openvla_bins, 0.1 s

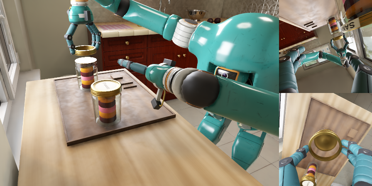R -207 -170 754, -2 90 44, 65 -33 69, 82, tips 0 -51 145, 12 48 146, -12 48 146. L 4 -72 585, -49 -28 83, -82 -19 -55, 108, tips 0 63 146, 12 -62 147, -12 -62 147. Base. Camera 363, 2 -89 -45

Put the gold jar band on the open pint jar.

128 129 129 128 128 128 135 128 128 128 128 128 128 128 128 128 120 124 136 134 119 109 219 128 128 128 128 128 128 128 128 128 128 128 128
